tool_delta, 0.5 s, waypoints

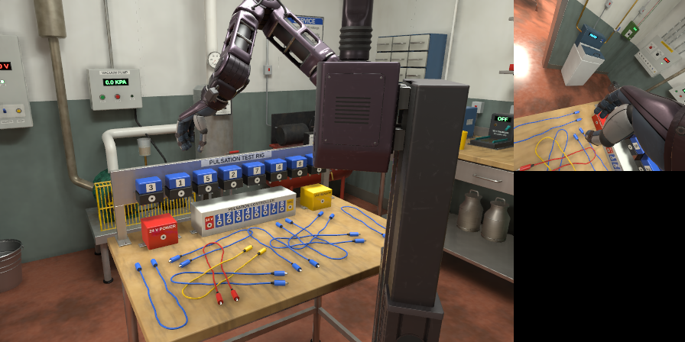R -155 197 869, -3 100 -3, -92 -2 39, 30, tips 13 17 105, 18 59 105, 3 60 105, -10 61 102, -23 62 92. Base. Camera 1414, 0 28 96, 100 0 0

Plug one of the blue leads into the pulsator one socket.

R451531681495504517498t500502500i500500500m500500500r500499500l500500500
